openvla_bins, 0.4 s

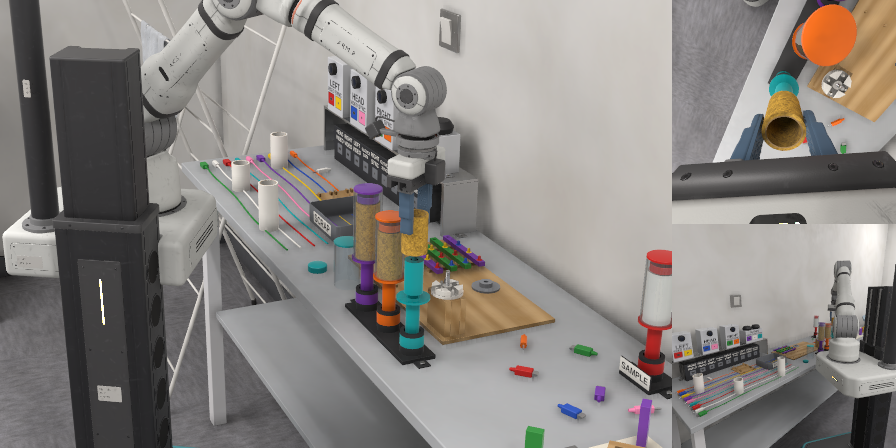R 132 -3 1853, 0 93 37, 57 -30 76, 43. Base. Camera 919, 0 -93 -36

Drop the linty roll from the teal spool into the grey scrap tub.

128 125 127 128 128 128 98 128 128 128
